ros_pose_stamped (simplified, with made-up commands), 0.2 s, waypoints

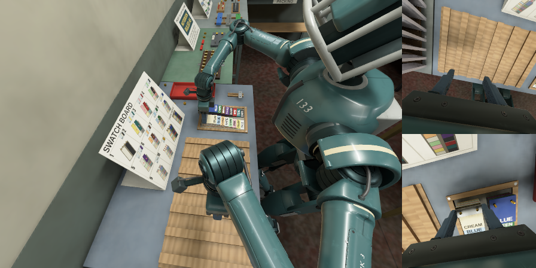R 422 -176 849, 1 0 -100, 0 -100 0, 57. L 329 290 1031, -1 0 -100, -1 -100 0, 66. Base. Camera 331 442 1515, 12 -60 -79, -99 -12 -5
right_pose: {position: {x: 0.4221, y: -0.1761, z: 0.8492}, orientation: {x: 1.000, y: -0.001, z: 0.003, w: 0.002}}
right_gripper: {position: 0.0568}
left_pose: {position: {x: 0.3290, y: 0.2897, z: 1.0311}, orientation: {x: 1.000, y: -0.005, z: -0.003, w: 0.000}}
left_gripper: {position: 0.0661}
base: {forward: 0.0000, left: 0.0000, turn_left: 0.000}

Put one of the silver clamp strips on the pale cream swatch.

right_pose: {position: {x: 0.4237, y: -0.1759, z: 0.8474}, orientation: {x: 1.000, y: -0.003, z: 0.003, w: 0.008}}
right_gripper: {position: 0.0463}
left_pose: {position: {x: 0.3290, y: 0.2897, z: 1.0311}, orientation: {x: 1.000, y: -0.006, z: -0.003, w: 0.000}}
base: {forward: -0.0001, left: 0.0003, turn_left: 0.000}
